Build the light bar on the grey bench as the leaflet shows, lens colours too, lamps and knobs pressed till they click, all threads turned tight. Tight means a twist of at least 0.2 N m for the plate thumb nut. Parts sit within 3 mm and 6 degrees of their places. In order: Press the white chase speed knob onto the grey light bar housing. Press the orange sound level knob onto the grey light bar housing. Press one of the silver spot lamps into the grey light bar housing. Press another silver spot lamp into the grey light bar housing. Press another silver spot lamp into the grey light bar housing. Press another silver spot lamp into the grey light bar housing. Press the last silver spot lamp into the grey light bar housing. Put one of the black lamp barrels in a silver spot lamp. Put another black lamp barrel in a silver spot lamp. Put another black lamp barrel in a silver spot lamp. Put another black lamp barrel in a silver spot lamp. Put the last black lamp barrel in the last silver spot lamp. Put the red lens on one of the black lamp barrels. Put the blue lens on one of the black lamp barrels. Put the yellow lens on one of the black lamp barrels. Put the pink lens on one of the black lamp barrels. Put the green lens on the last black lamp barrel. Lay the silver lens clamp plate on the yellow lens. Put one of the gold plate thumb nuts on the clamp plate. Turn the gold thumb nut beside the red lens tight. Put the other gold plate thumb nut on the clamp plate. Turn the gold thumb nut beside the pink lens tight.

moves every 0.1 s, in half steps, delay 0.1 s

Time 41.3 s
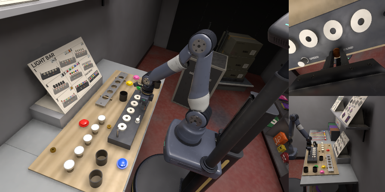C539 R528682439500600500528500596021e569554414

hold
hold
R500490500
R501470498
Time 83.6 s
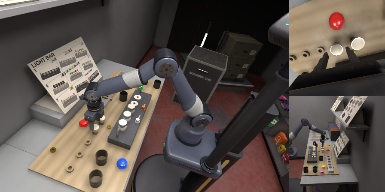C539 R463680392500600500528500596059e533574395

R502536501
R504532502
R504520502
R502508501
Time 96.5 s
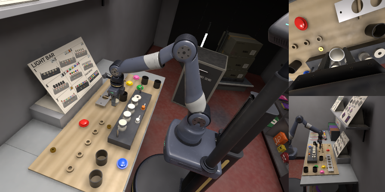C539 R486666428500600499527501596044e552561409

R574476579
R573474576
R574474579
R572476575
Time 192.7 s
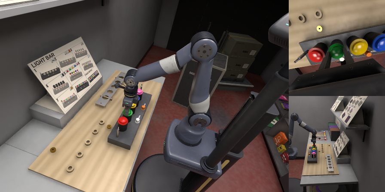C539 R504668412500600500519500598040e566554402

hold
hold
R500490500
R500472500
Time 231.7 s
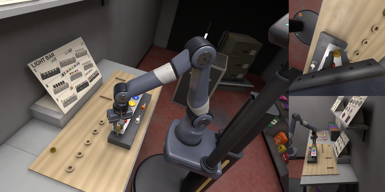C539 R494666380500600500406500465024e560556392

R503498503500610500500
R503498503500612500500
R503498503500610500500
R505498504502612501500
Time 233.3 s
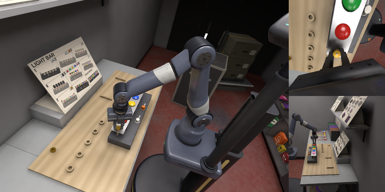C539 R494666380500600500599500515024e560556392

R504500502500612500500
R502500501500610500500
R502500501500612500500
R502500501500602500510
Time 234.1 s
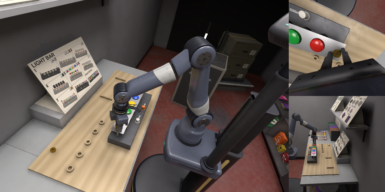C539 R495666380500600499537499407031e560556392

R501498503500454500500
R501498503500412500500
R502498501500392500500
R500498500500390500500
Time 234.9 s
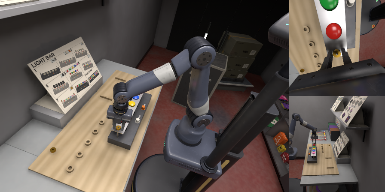C539 R495666380501600500600499499031e560556392

R502498501498390499500
R501498503498388499500
R501498503500390500500
R502498501500390500500
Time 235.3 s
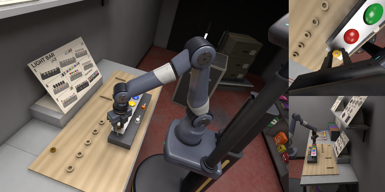C539 R495666380500600500567500574031e560556392

R502498501500390500500
R502500501498390499500
R502500501498388499500
R501498503500390500500
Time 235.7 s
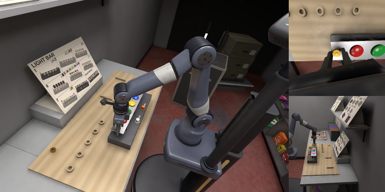C539 R495666380500600500490500600031e561556392

R501498503500390500500
R502498501500388500500
R502498501500390500500
R502498501500390500500
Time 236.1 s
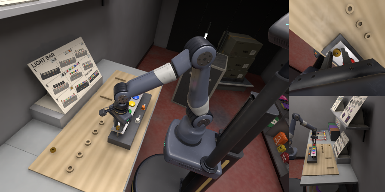C539 R495666380500600500419500559031e561556392

R502500501500390500500
R500500500500388500500
R502498501500390500500
R501498503500390500500
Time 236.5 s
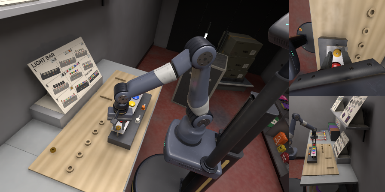C539 R495666380500600500402500481031e561556392

R501498503498388499500
R502500501498390499500
R502500501500388500500
R502498501500398500500
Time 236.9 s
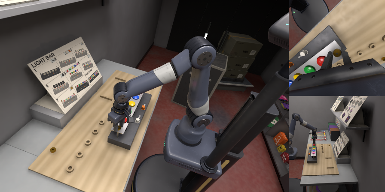C539 R495666380500600499449499414031e561556392

R502498501500436500500
hold
hold
R501498503500500500469
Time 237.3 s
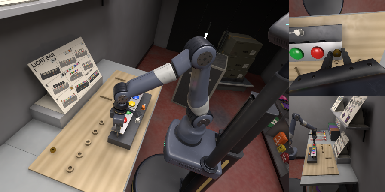C539 R495666380500600500496500400031e561556392

hold
hold
hold
hold
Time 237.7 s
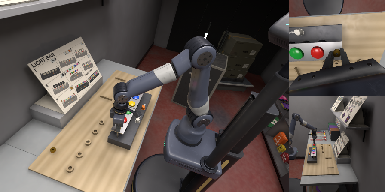C539 R495666380500600500496500400024e561556392

hold
R501500503500548500500
R501500503500594500500
R501500503500610500500
R501500503502612501500
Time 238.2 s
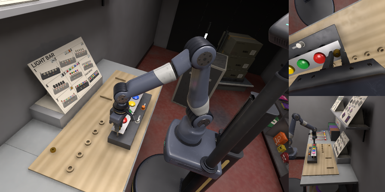C539 R495666380500600500454500411024e560556392

R501500503502610501500
R501500503502612501500
R502500505502612501500
R502500505502612501500
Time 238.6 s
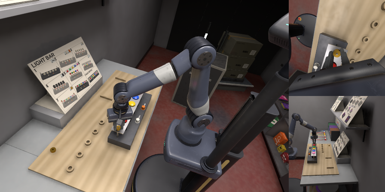C539 R494666380500600500403500475024e561556392

R502500505502612501500
R503500503502612501500
R503500503502614501500
R505500504500612500500
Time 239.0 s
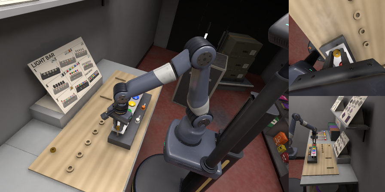C539 R494666380500600500417500556024e560556392

R505500504500610500500
R505500504502610501500
R505500504502612501500
R505500502500612500500
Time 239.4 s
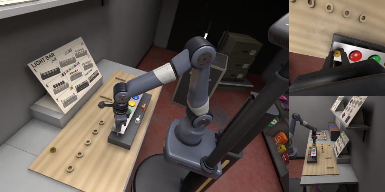C539 R494666380499600500485500599024e560556392

R505500502501612498500
R505500502501610498500
R505500502500610500500
R505500502500612500500
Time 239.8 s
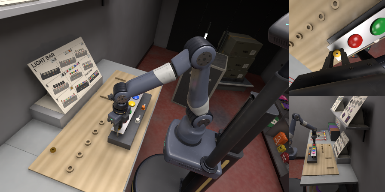C539 R494666380500600500563500578024e560556392

R504500502500614500500
R504500500500610500500
R504500500500610500500
R504500500500612500500
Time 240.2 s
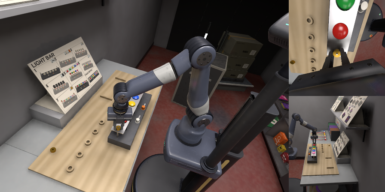C539 R494666380500600500600500504024e560556392

R502500501500612500500
R502500501500610500500
R502500501500610500500
R502500501500604500510
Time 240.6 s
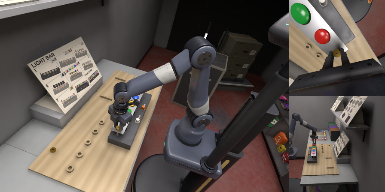C539 R495666380500600499570500429024e560556392

R502500501500564500507
R502500501500524500500
hold
R502500501500492500500
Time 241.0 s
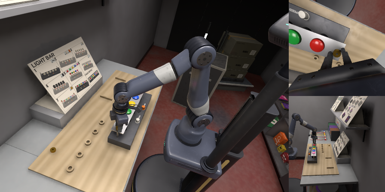C539 R495666380500600499537499407031e560556392

R501500503500452500500
R501498503500412500500
R502498501500394500500
R502498501500390500500
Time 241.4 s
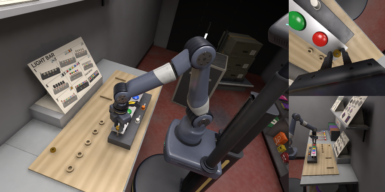C539 R495666380500600500574500432031e560556392

R502498501500390500500
R501498503500390500500
R501500503500390500500
R502500501498390499500
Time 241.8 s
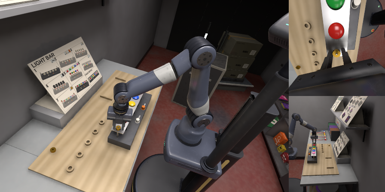C539 R495666380500600500600500509031e560556392

R502498501499390497500
R501498503500392500500
R500500500500392500500
R502498501500390500500
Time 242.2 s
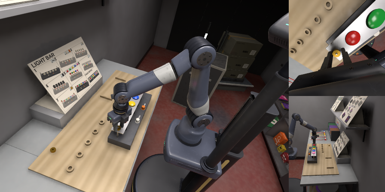C539 R495666380500600500560500580031e560556392

R502498501498388499500
R501498503498388499500
R501500503500390500500
R502500501500390500500
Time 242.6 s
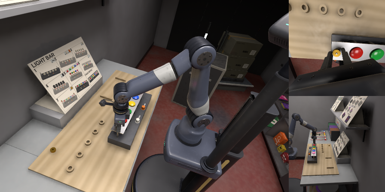C539 R495666380500600500481500598031e560556392

R502498501500388500500
R502498501500390500500
R502498501500388500500
R502498501500390500500
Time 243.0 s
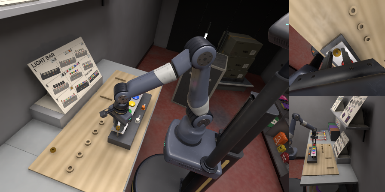C539 R495666380500600500414500551031e561556392

R501498503500390500500
R501500503500390500500
R502500501498388499500
R502498501498390499500
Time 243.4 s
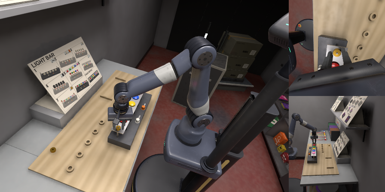C539 R495666380500600500404500471031e561556392

R501498503500390500500
R502498501500390500500
R502500501500388500500
R500500500500398500500
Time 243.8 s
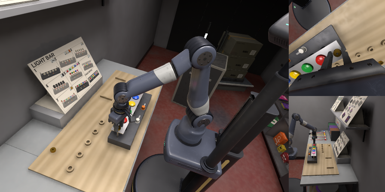C539 R495666380500600500458500409031e561556392

R502498501500438500500
R502498501500478500500
hold
R501500503500500500469
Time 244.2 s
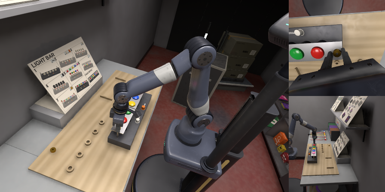C539 R495666380500600500496500400031e561556392

hold
hold
R501498503
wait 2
R501498503500544500500
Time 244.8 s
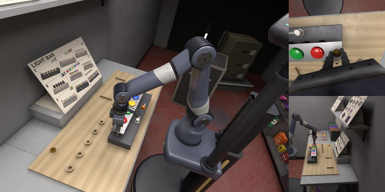C539 R495666380500600500496500400024e560556392

R501498503500586500500
R501498503499600502500
R501498503502602501500
R501498503502606501500
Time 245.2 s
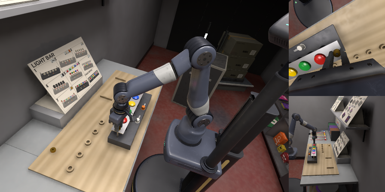C539 R495666380500600500448500415024e561556392

R501498503500604500500
R503498503500602500500
R503498503502602501500
R503498503502602501500
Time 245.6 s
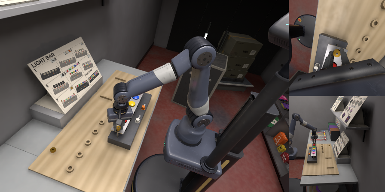C539 R494666380500600499403500477024e561556392

R503498503502604501500
R503498503500602500500
R503500503500602500500
R505500504502604501500
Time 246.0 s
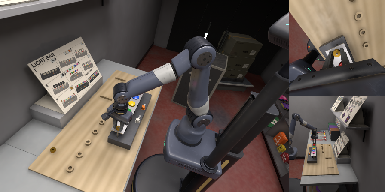C539 R494666380500600500414500551024e560556392

R505500504502602501500
R505500504500602500500
R505500504500604500500
R505500502500602500500
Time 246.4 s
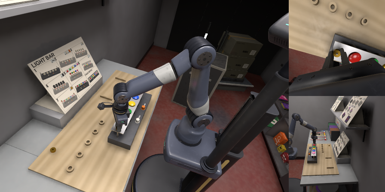C539 R494666380500600500475500597024e560556392

R505500502501602498500
R505500502501604498500
R505500502500602500500
R504500502500602500500
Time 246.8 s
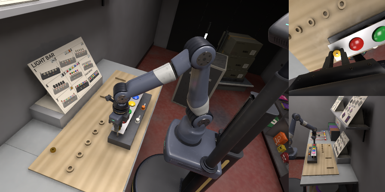C539 R494666380500600500550500587024e560556392

R504500502500604500500
R504500502500602500500
R504500502500602500500
R504500502500604500500
